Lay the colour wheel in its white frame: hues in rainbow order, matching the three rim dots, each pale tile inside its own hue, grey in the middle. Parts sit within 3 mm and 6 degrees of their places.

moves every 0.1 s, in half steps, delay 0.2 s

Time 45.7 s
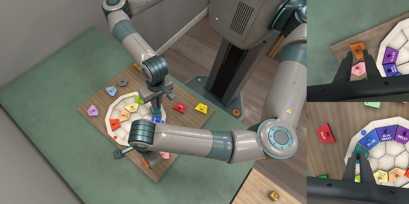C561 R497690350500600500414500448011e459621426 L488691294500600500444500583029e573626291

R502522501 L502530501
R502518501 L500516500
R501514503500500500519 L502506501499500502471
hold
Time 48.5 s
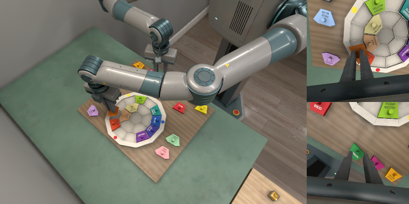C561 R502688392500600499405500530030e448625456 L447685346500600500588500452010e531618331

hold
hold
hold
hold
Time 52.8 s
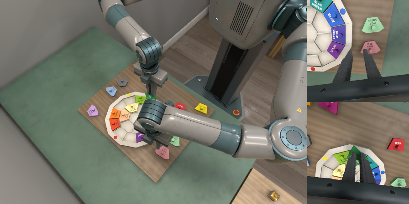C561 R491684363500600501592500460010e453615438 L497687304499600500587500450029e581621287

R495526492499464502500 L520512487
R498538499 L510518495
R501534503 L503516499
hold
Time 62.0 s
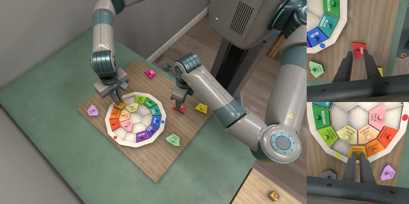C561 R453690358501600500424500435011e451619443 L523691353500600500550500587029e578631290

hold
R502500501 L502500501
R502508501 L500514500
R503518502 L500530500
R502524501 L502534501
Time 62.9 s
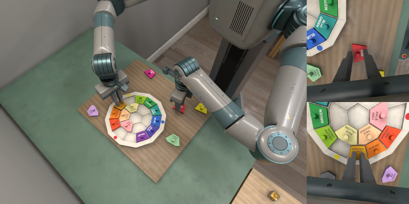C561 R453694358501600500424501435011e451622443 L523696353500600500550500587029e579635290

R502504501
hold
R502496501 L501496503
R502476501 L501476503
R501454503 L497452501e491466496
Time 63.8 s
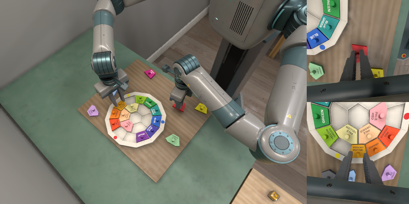C561 R453689359500600500422500437030e450619445 L521689352499600500550500587010e576628290

R500496567500548500500 L375490443500508500500
R501498569500550500500 L370498440499508502500
R502498570501550498500 L368498439498510503500
R502498570501550498500 L368498439498510503500
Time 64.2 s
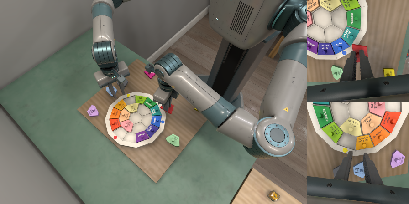C561 R453687369500600500409500458030e447618456 L502683344502600501554498584010e568624294

R502498570501550498500 L368498439498510503500
R502498570500550500500e492498561 L368500439498508503500e420482562
R502498568500548500500 L372500439497508505500e418478569
R502498563500546500500 L379498441497508505500
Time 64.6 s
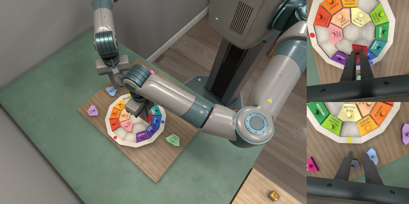C561 R453687381500600500401500487030e445619468 L479683333502600501558498581010e555622303

R503500552501536498500 L403502452
R502504537501526498500 L432506466496506502500
R503512521 L461522480
R505520508502506501500 L483538489
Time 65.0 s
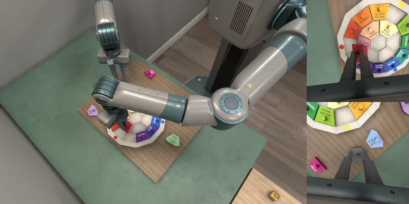C561 R453687391500600499401500513030e445619477 L459684324501600501562498579010e542619315

R503520502 L498538496
hold
R503502499500500500500
hold
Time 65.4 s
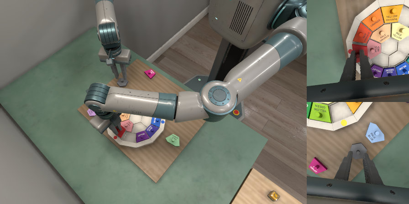C561 R453691393500600500401500517030e445620478 L455689322501600500563500578010e541621318

hold
hold
hold
hold
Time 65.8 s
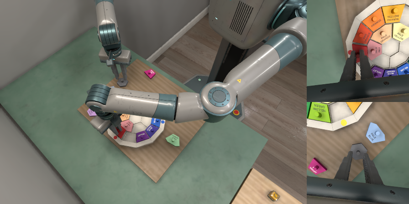C561 R453691393500600500401500517030e445620478 L455690322501600500563500578010e541622318

L506498499
hold
R504498498 L507498497
hold
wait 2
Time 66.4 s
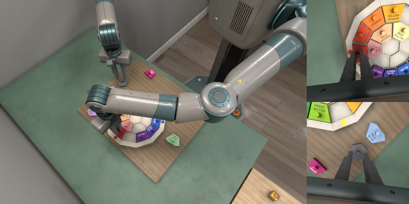C561 R453691393500600500401500517030e445620477 L456690322501600500563500578010e541622317

R501512498 L503506502
R502528497 L503516502
R502534497 L503522502
R502528497 L502520501
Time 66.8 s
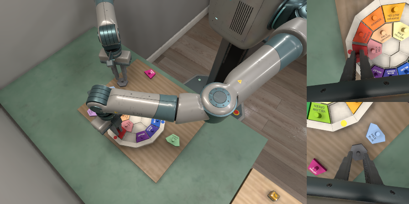C561 R453693393500600500401500517030e445622477 L456691322501600500563500578010e541622318

R503516499 L503516499
L503512499
L504508500
hold
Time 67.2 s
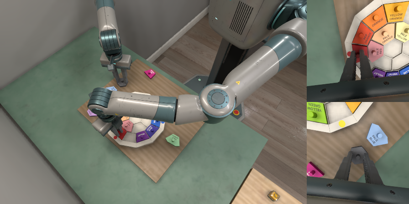C561 R453697392500600500401500517030e445624477 L456695322501600500563500578010e541624318

hold
R503498499500500500470 L504502500500500500519
hold
hold
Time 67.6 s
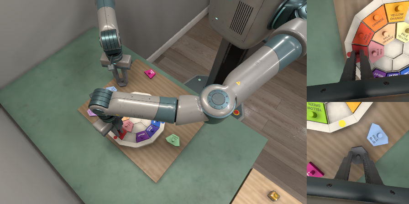C561 R453697392500600500401500517021e445624477 L456695322500600500563500578022e541625318

hold
R503496499 L503492499
R502476501 L503474499
R504452498 L507454500
R510428480500498500500 L525450497502506501500
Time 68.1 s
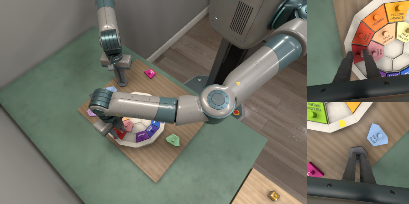C561 R453696392500600500401500517011e445623477 L456694322500600500563500578029e541624318

R521422456500496500500 L554460494502512501500e539484451
R531442422500492500500 L590478486500520500500e570492424
R542470398502490501500 L617490480500526500500
R547490383502490501500 L634498479501532498500
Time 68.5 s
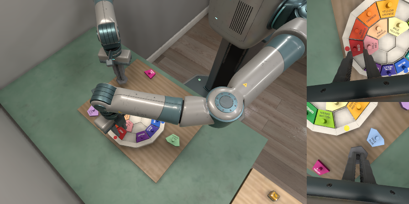C561 R456685386501600499401501515011e445618470 L463687321500600499567501574029e548621310

R549496379499490502500 L642500479503534499500
R549496379499488502500 L644498483501534498500
R549496379497488501500 L645498481501534498500
R547498378497488501500 L644498483502534497500
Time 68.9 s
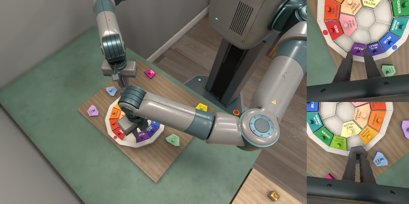C561 R463684365500600501400500508011e449618449 L486687318499600499580501560029e568623293

R547500383497490501500 L638500482502532497500
R536502407499492502500 L609504486502526497500
R526508438499494502500 L575508491501518498500
R511524472 L539514499
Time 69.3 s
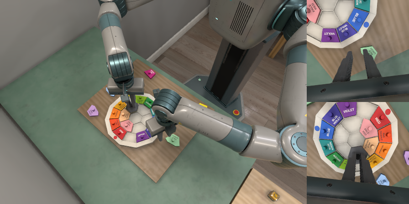C561 R471684345501600501400501502011e457617429 L509687314499600500590501543029e589624284

R504540491 L515518503e508506498
R500534500 L505514503
hold
hold
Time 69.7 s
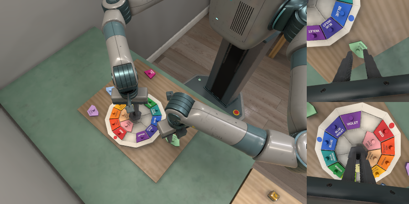C561 R473689341500600501400500500011e460620425 L514690314500600500592500540029e593625283

R501498503
L501498503
hold
hold
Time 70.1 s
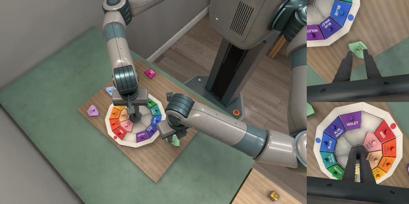C561 R473690341500600500400500500011e460621425 L514690314500600500592500540029e593625283

hold
R500498504 L497498505
R498498506
L497498505
hold
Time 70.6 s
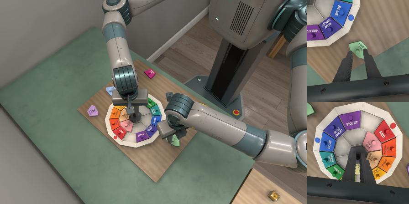C561 R473690341500600500400500500011e460621425 L514691314500600500592500540029e593625283

hold
hold
R501506503 L501514503
R501516503 L501530503
R501522503 L501536503
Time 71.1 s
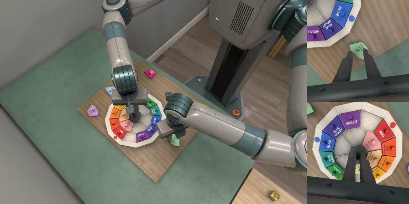C561 R472690341500600500400500500011e459621426 L513691314500600500592500540029e592625283

R501522503 L501528503
R501518503 L502516501
R502514504498500499519 L502506501500500500471
L501500503
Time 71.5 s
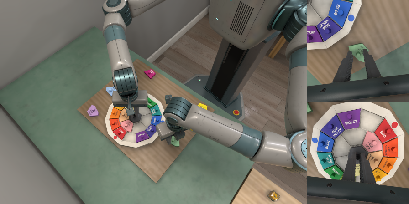C561 R472694341500600500400500500011e460623426 L513696314500600500592500540029e593628283

R501502503 L501498503
hold
R501494503 L501494503
R501476503 L501474503
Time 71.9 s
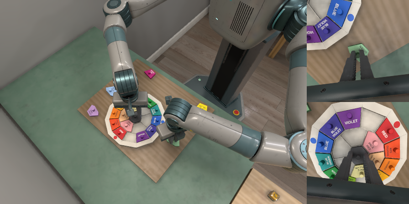C561 R472695341501600500400501500030e460624426 L513697314500600500592500540010e593628283

R498454503500498500500 L500450504500498500500
R488450504500492500500 L492428512500480500500
R476458508500486500500 L485424524498456499500
R456476512500478500500 L472442537498424499500e454478513
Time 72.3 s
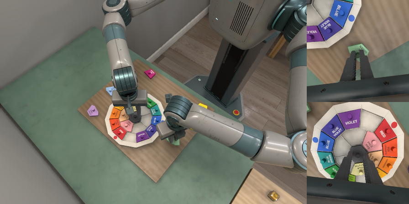C561 R472690341501600500400501499030e459621426 L513690314500600501590500543010e592625283

R440488516500470500500 L461470549500398500500e442488520
R429496518500466500500 L454490556500382500500
R427498517499464502500 L455498559500376500500
R427498517499464502500 L455498559500374500500
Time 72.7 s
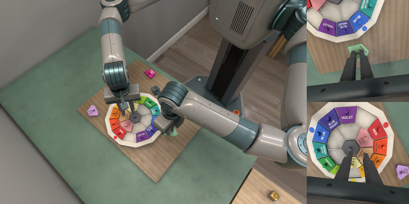C561 R463687343501600500401501483030e457619429 L507684322500600500556500583010e584622286

R429498518499462502500 L455498559500374500500
R429498518500462500500 L455498559500374500500
R429498518500462500500 L453498558502374501500
R427498517500464500500 L453498558501374503500e439514539
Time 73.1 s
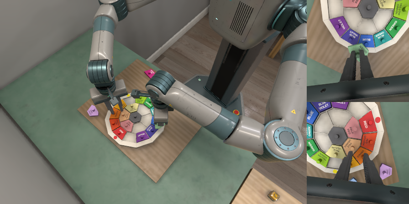C561 R450687346501600500408501461030e456618432 L499684331501600500483500599010e573625291

R427498517499464502500 L456498557499374502500e441512540
R427496517499464502500 L456498557500374500500e442510541
R427496517501464503500 L456498557502374501500
R427496517501462503500 L455498559502374501500
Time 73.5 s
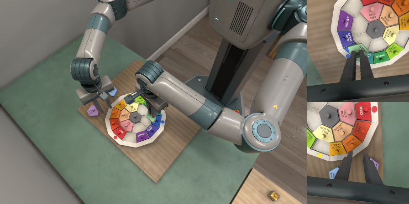C561 R437687349501600500419501442030e455617433 L491684341500600500420500560010e563627298

R433498516499464502500 L457498556499378502500
R446502513499472502500 L466502545499404502500
R465506511499482502500 L478508531499434502500
R484516506 L490524515502464501500
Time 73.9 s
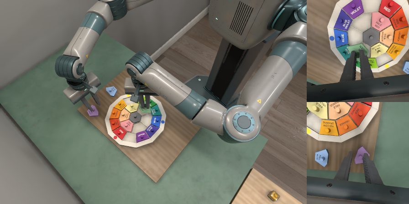C561 R425687352501600500433500426030e456616431 L483684350500600500400500493010e554630306

R496520502502496501500 L498538506
R502516501 L502534501
R503508499
hold
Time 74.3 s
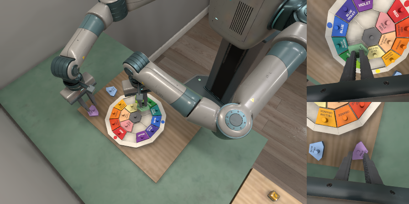C561 R422690352501600500436501423030e456618430 L482689352500600501403500477010e553634308

hold
L502498501498500499500
L502498501
hold
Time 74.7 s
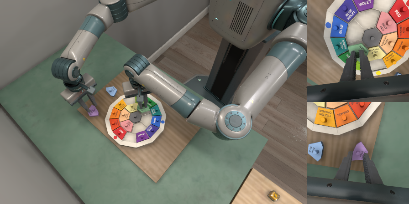C561 R422691352500600501436501423030e457618430 L482690352500600501403500478010e553634308

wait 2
R504496500 L506496499
hold
R504496500
hold
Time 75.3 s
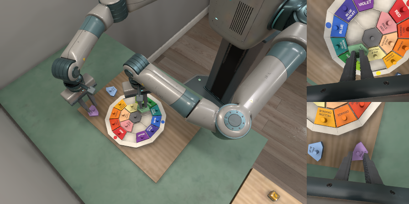C561 R422691352500600501436501423030e457618430 L482690352500600500403500477010e553634308

hold
hold
R504514500 L503510499e500500500
R504528500 L503520499500498500500
R506536502 L503524499
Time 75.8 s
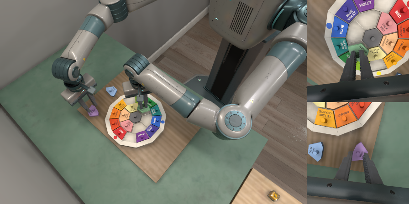C561 R423691352500600501436501423030e457618430 L482690352500600500403500477010e553634307

R503530502 L502522501
L502518501
R502506501497500501470 L502514501499500502519
hold
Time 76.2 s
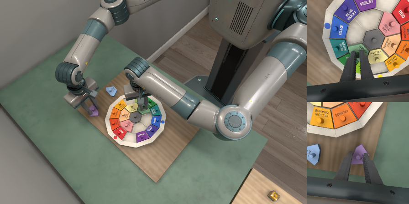C561 R423697352500600501436501423030e457621430 L482694352501600500403501477010e554636308

hold
R503498502500500500500
R503494502 L502494501
R503474502 L502476501
R507450500500502500500 L506454502500502500500
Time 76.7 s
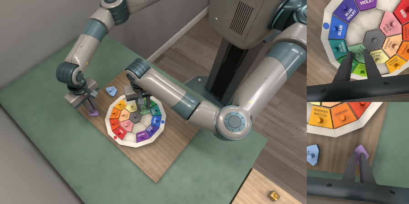C561 R423697352500600500436500423010e457622430 L482695352500600500403500477029e554636308

R524428492500520500500 L529450500500510500500
R548422481500544500500 L558458499500520500500
R577442469500570500500 L593478500500534500500
R597468460500590500500 L615488498500544500500
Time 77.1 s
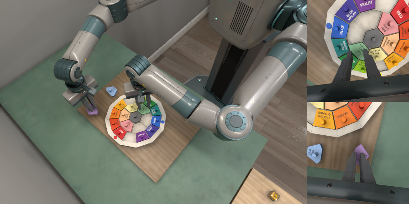C561 R425689351500600500431500428010e456616431 L484689352500600500402500480029e556633305

R607490455501600498500 L629496499501548498500e577482440
R610496454501604498500 L633498500501550498500e583468437
R610498454501606498500 L637498502501550498500e584472443
R613498454500608500500 L639500502502552497500
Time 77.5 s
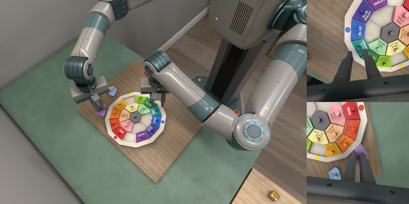C561 R441683344500600500404500472010e458615427 L503687352499600499400499505029e568631295

R613500454500610500500 L641500503500552496500
R614498452498610499500 L641500503500552496500
R613498454498610499500 L641500503499552497500
R597500460498594499500 L622502502501546498500
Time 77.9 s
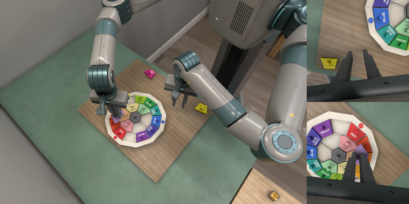C561 R460683335500600500407500536010e463616420 L527687352499600500406499535029e583629287

R575504472500570500500 L592504502501534498500
R544518483500544500500 L556512502501522498500
R520536494 L527518503
R506538502 L509518504499504497500
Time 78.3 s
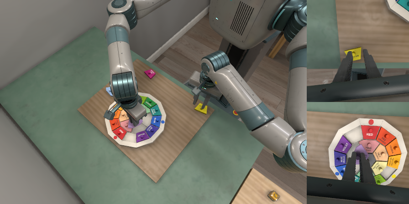C561 R476684328500600500437500578010e468618413 L547688351499600500418499558029e596630283

R501524503
hold
hold
hold
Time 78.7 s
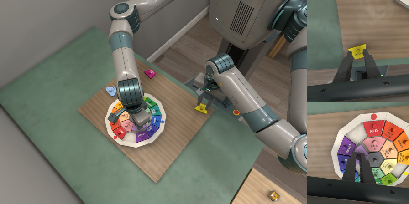C561 R477690328500600500442500582010e468621413 L549690351500600500420500560029e597631283

hold
hold
R498498503 L498500503
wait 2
R500498504 L500498504
